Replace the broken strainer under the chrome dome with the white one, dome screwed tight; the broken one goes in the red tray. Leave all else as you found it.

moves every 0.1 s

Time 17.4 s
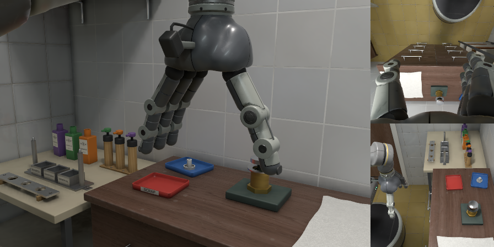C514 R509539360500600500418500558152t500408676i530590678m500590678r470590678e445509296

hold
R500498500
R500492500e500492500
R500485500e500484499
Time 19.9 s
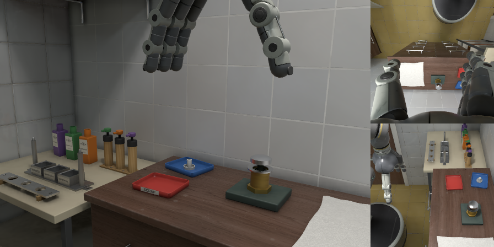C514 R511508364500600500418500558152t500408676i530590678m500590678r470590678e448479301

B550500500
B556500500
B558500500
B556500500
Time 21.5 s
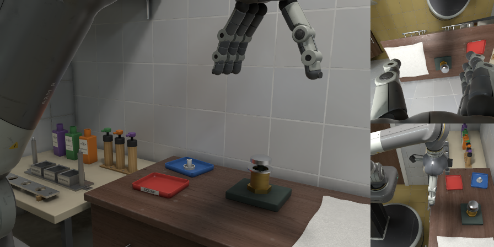C514 R537513404500600500433500574152t500411677i530586679m500586679r470586679e475481337

R506523526500535500500t500510499i500489499m500489499r500489499e520513507
R507523525501535500500t500508499i500490499m500490499r500490499e519513508
R507524527501536499500t500507500i500489500m500489500r500489500e519513509
R507525528500537499500t500506500i500488500m500488500r500488500e519514511
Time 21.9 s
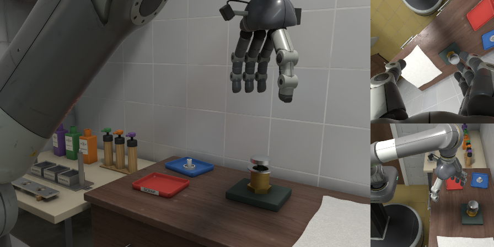C514 R540523415500600499482500598125t500423676i530571678m500571678r470571678e483487342

R507525528501538500500t500507500i500488500m500488500r500488500e519514513
R508525528501538500500t500507500i500488500m500488500r500488500e518515514
R508525528501538499500t500508499i500488500m500488500r500488500e518516516
R508526530501539499500t500509499i500488500m500488500r500488500e517517517
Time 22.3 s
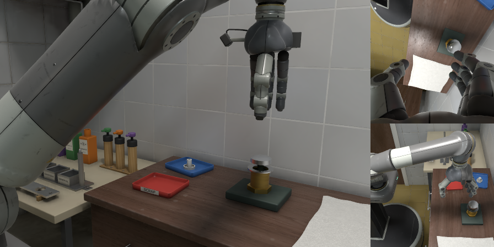C514 R544534428500600499539501592103t500431676i530557678m500557678r470557678e491493349

R508527530501541500500t500510499i500488500m500488500r500488500e517518519
R508527530501541500500t500510500i500495500m500495500r500495500e516519520
R508527530501540499500t500511500i500495500m500495500r500495500e515519521
R508525529500539499500t500511500i500497500m500497500r500497500e512518522
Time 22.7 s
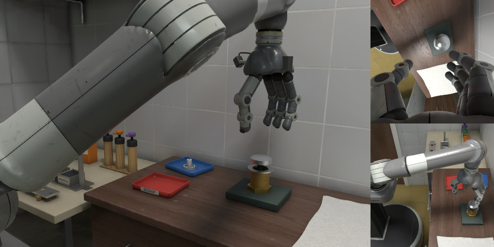C514 R547546441500600499586501551083t500441676i530548678m500548678r470548678e498501359

R506521524501532499500t500511500e511516517
R505516517501523499500t500502500
R502509509501514500500t500509499i500494499m500494499r500494499
R501503504t500502500i500499500m500499500r500499500
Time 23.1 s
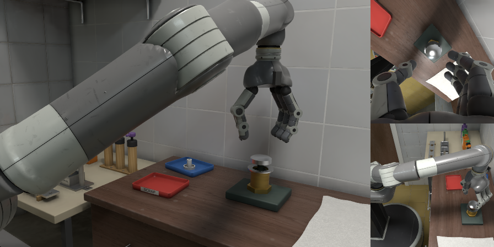C514 R549554449500600500599501516072t500449676i530544678m500544678r470544678e501506366

Rt500510500i500495500m500495500r500495500
Rt500501501i500502501m500502501r500502501
Rt500501500i500501500m500501500r500501500
R500502500500512500500t500499500
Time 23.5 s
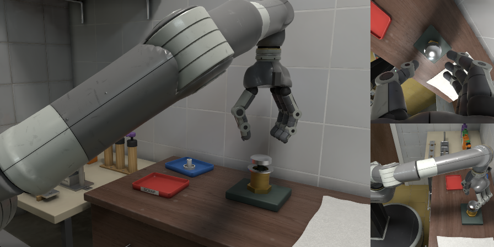C514 R549554449500600500599500516065t500455676i530543678m500543678r470543678e501506365

R499507502500531500500
R499510503500542500500e505508498
R499511503500544500500e507510498
R499511502500545500500e506508498
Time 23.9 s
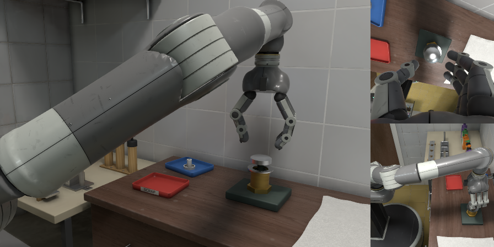C514 R549558450500600500592500460066t500454676i530543678m500543678r470543678e503509365

R499511503500545499500e506508499
R500511503500544499500e507512499
R500510502500544500500e507512498
R499510501500545500500t500501500i500499500m500499500r500499500e506510498
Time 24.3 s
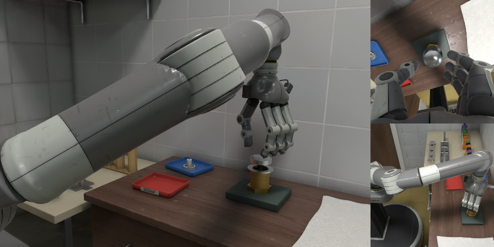C514 R548562451500600500545500411066t500454676i530543678m500543678r470543678e506514365

R499509501500546500500t500503500e505509498
R500509500500547500500t500501500e505510497
R500509500500547500500e506511498
R500510500500547500500e506512497
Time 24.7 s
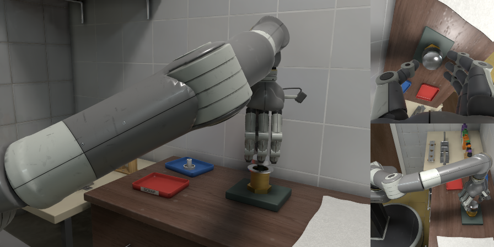C514 R548566451500600500475500403064t500456676i530543678m500543678r470543678e508518364

R500509500500545500500e509518499
R500509500500543500500t500501500e508518498
R500507500500531500500t500509500i500491500m500491500r500491500e505511499
R499502500500513500500t500512500i500488500m500488500r500488500
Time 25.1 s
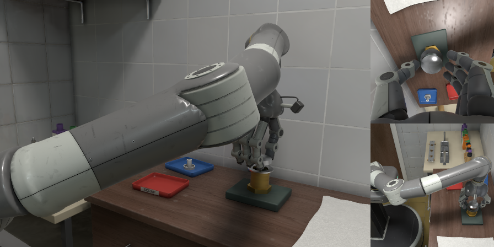C514 R548570451500600500424500435061t500457676i530542678m500541678r470541678e511525363

R499500500500503500500t500512500i500488500m500488500r500488500
Rt500499500i500488500m500488500r500488500
Ri500488500m500501500r500488500
Ri500488500r500488500
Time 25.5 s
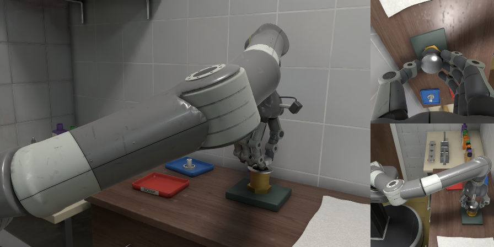C514 R548570451500600500422500437050t500460676i530526678m500533679r470526678e512525363

Rt500502499i500497500m500498499r500497500
Rt500509498i500501499m500493499r500501499
Rt500515497i500500498m500490498r500500498
Rt500518496i500497498m500489498r500497498
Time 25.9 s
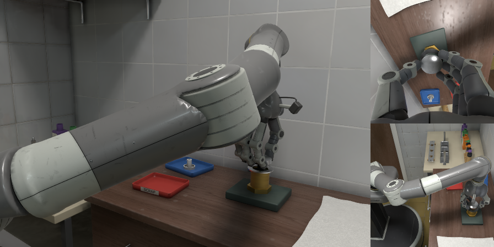C514 R548570451500600500422500437048t500462676i530523677m500533678r470522677e512525363

hold
Rt500516496i500496499m500488497r500497499
Rm500487497
hold
Ri500496499
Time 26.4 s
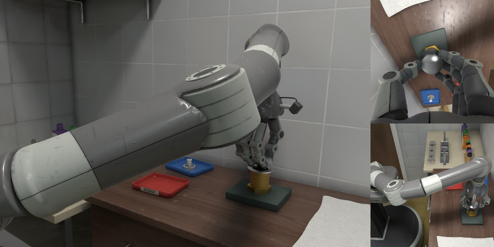C514 R548571452500600500422500437047t500463676i530522677m500533678r470519676e512525363

R499499499500486500500e495489499
R499499499500465500500e488473499
R499498499500453500500e484467500
R499498499500450500500
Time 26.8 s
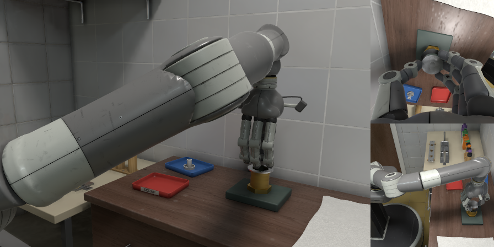C514 R548571451500600500465500406047t500464675i530522677m500533679r470519676e507516363

R499498500500450500500
R500499500500450500500
R500499500501451500500e499497499
R500498500501452500500
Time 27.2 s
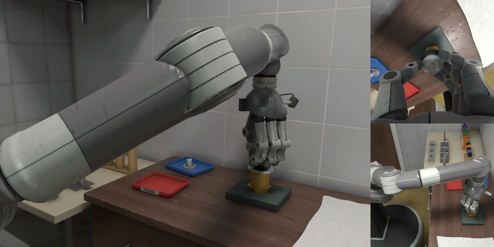C514 R548571451500600500539500408046t500465675i530522677m500535679r470519676e506513363

R500499500500451500500i500495498m500484496e499499500
R500499500500451500500
R500499501500451500500
R500499501500452500500e499499501
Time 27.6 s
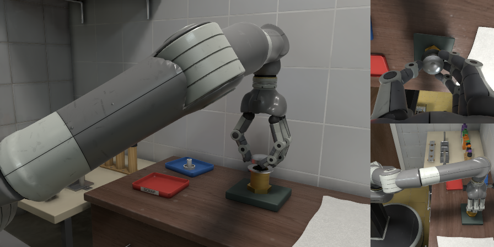C514 R548571451500600500591500459046t500465675i530522677m500535679r470519676e505512363

R500499501500452500500
R500499501501451500500e501500500
R500499502500451500500
R500499502500452500500
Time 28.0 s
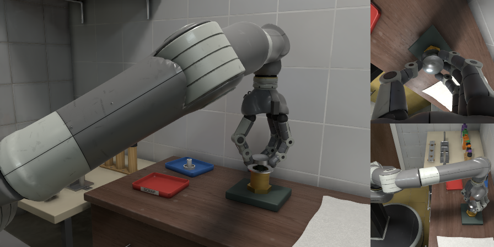C514 R549571451500600500595500532046t500465675i530522677m500534679r470518676e505511363

R499499502500452500500e500500501
R499499502500451500500
R499499502500451501500
R498499502500452500500e500500501
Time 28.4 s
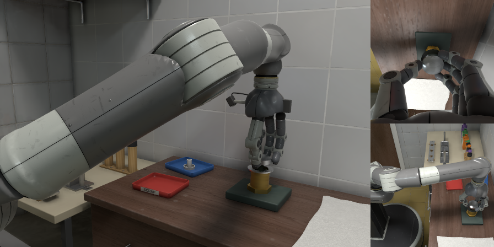C514 R549571451500600500548500588046t500465675i530522677m500534679r470518676e504510363

R498499502500453500500
R497499502500453501500
R497499502500453501500e500500501
R497499501500453500500
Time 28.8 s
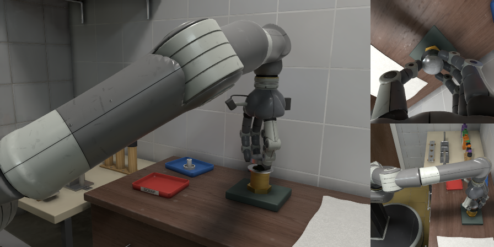C514 R549571451500600500478500598046t500465675i530522677m500534679r470518676e504510363

R497499501500453500500e500500500
R497499501500453500500
R497499500500454501500
R497499500500454500500e500500500
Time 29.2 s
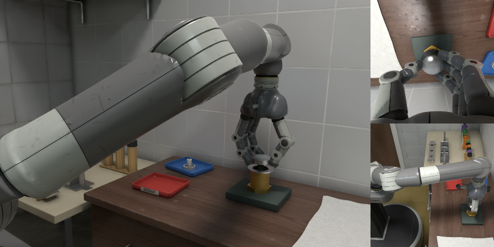C514 R549570451500600500419500559046t500465675i530522676m500534678r470518676e504510364

R497499499500453500500
R497499499499453500500t500507499i500498500m500492499e500500500
R497499499499454500500t500501500i500501500m500500501
R498499498500457501500t500499500i500502500m500502500r500502500
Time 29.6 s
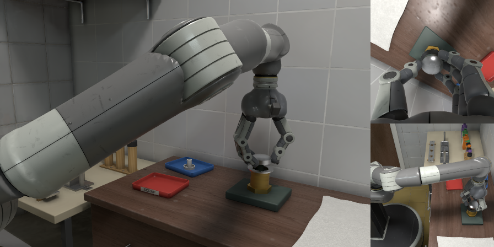C514 R549570451500600500400500491049t500463676i530522677m500535679r470518676e504510364

R499500498500473500500t500498500i500503500m500503500r500503500
R499500499t500497499i500504500m500504499r500505500
Rt500493499i500513500m500507499r500513501
Rt500491500i500516501r500519502
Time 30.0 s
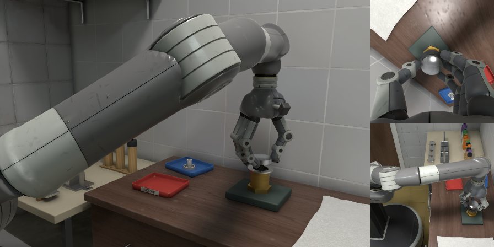C514 R549570451500600500403500476059t500458675i530530677m500540678r470527676e503509363

R500500500500502500500m500503500
R500500500500516500500t500498500i500508501r500511501e502504501
R500500500500535500500t500502500
R500500500500545500500
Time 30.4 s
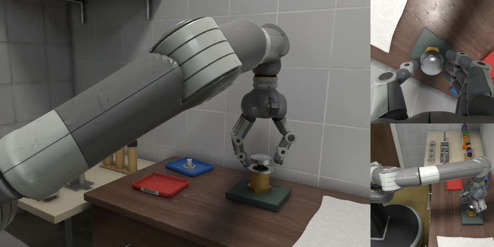C514 R549570451500600500401500511064t500454676i530540678m500542678r470540678e504510363

R500499500500546500500e501501500
R500500500500546500500i500501500
R501501500500547501500
R500500500500547500500e501502499
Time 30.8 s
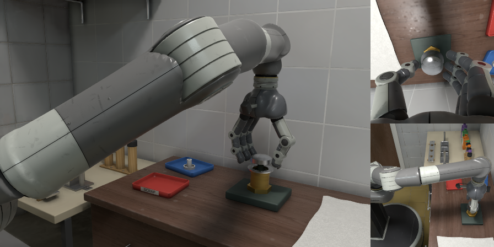C514 R549570451500600500433500574063t500456676i530541678m500542678r470541678e504510364

R499499500500547500500
R500500499500547500500
R500500500500548500500e501501499
R499500500500548500500
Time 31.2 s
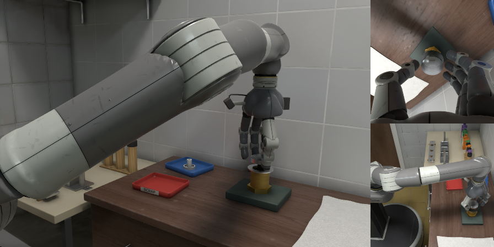C514 R549570451500600500500500600063t500456676i530541678m500542678r470541678e504510364

R500500499500548500500e501502499
R500499500500548500500
R500500500500549500500e501502499
R500500500500548500500
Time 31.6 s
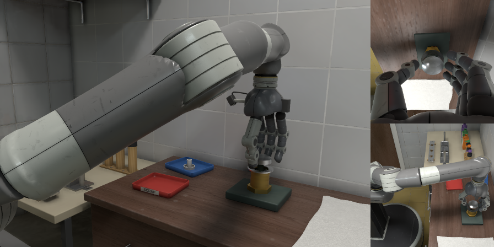C514 R549570451500600500568500573063t500456676i530541678m500542678r470541678e504511364

R500500500500548500500e501502498
R500500501500548500500
R500500500500548500500e501502498
R500500500500548499500
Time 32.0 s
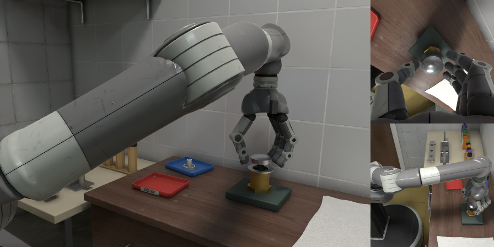C514 R549570451500600500600500508063t500456676i530541678m500542678r470541678e505511364

R500500500500549499500e501502498
R500500500501549500500
R500500500501548500500
R500500500500548500500e501503500
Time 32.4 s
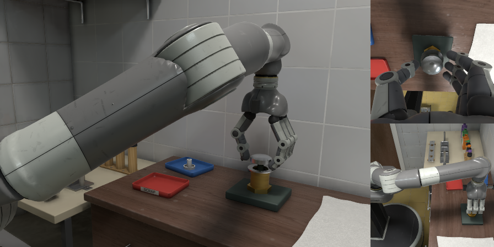C514 R549570451500600500578500438063t500456676i530541678m500542678r470541678e505512363

R499500501500548500500
R500500500500548500500e501503500
R500499499500548500500
R500500500500548500500e502502500
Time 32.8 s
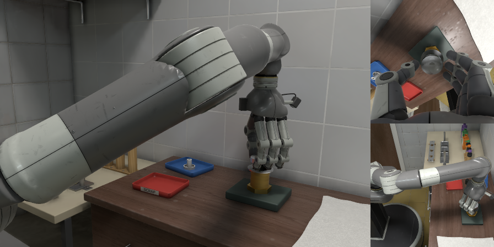C514 R549570451500600500515500401063t500456676i530541678m500542678r470541678e505513363

R500500500500549500500
R500500500500548500500t500501500i500499500m500498499r500499500e502503500
R500500500500548500500t500505500i500495500m500495499r500496500
R500500500500548500500e503505500
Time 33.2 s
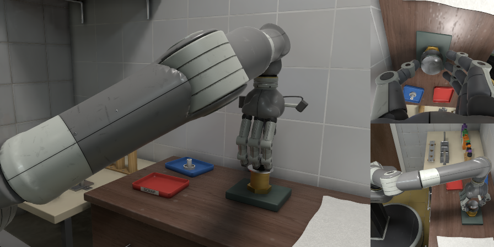C514 R549570451500600500444500417058t500458676i530539678m500539678r470539678e506514363

R499500500500541500500t500505500i500495500m500495500r500496500e506511499
R500500500500522500500t500505500i500495500m500496500r500496500
Rt500505500m500496500r500496500
Rt500505500i500497500r500496500
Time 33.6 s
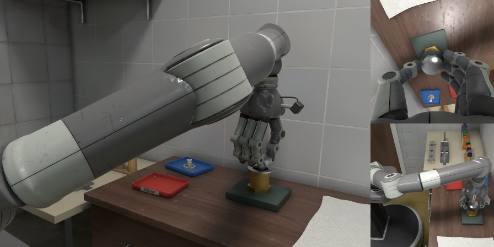C514 R549570451500600500422500437050t500462676i530534678m500535678r470535678e508517363

R499500500500492500500t500502500i500501500m500499500r500501500
R499500500500473500500t500505499i500499500m500498500r500500499
R499500500500457500500t500507498i500498499m500497499r500499499
R499500500500452500500r500498500
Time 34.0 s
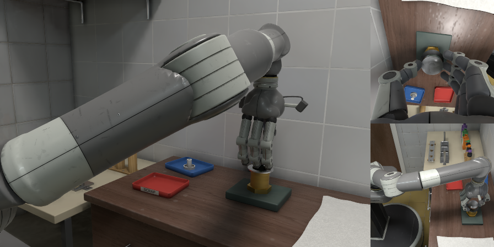C514 R549570451500600500459500409049t500463676i530533677m500535678r470534677e507515363

R499499500500451500500t500508498i500497499m500495499r500497500
R499499499500451500500i500498500
R499499499500451500500e499497500
R499499499500451500500t500507499
